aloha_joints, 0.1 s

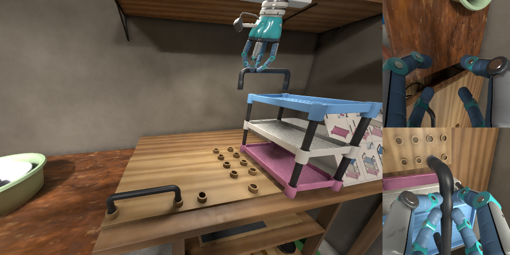R joints 105 82 -89 97 -83 80 -87, 521 -393 396, 33 -8 -94, 51 -83 25, 18, tips 0 -14 122, 17 0 123, 0 17 124, -16 0 123. L joints 61 88 -82 137 -153 53 130, 439 331 196, 69 -6 -73, 58 65 49, 50, tips 0 32 123, 31 0 123, 0 -32 124, -32 0 123. Torso joints 476. Base. Head -21 20. Camera 163 -34 351, 88 -34 -34, -36 -93 0
[1.057, 1.544, -1.434, 2.390, -2.665, 0.921, 2.262, 0.40, 0.000, 0.032, 0.123, 0.031, 0.000, 0.123, 0.000, -0.032, 0.124, -0.032, 0.000, 0.123, 1.828, 1.425, -1.560, 1.693, -1.456, 1.392, -1.512, 0.14, 0.000, -0.014, 0.122, 0.017, 0.000, 0.123, 0.000, 0.017, 0.124, -0.016, 0.000, 0.123, 0.476, 0.000, 0.000, 0.000, -0.367, 0.343]

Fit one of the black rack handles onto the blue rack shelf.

[1.057, 1.543, -1.434, 2.390, -2.665, 0.922, 2.262, 0.40, 0.000, 0.031, 0.123, 0.031, 0.000, 0.123, 0.000, -0.032, 0.124, -0.032, 0.000, 0.123, 1.783, 1.402, -1.547, 1.463, -1.437, 1.391, -1.720, 0.02, 0.000, 0.002, 0.113, -0.011, 0.000, 0.105, 0.000, -0.011, 0.105, 0.011, 0.000, 0.105, 0.476, 0.000, 0.000, 0.000, -0.365, 0.343]
